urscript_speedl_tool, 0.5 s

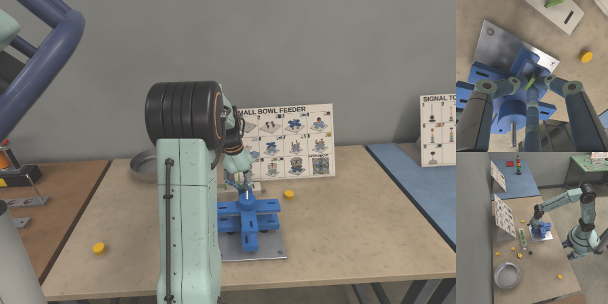R 27 577 682, 19 98 4, 98 -19 2, 6, tips 0 -16 144, 10 6 143, -4 4 143. Base. Camera 718, -3 54 84, 100 5 0

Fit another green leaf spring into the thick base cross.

speedl(in_tool([0.000, 0.001, -0.034, 0.00, 0.00, 0.00]), a=5)
rq_move(204)
set_thumb([0.000, -0.007, 0.004])
set_index([0.006, 0.005, 0.003])
set_middle([-0.011, 0.005, 0.004])
set_base([0.000, 0.000, 0.000])
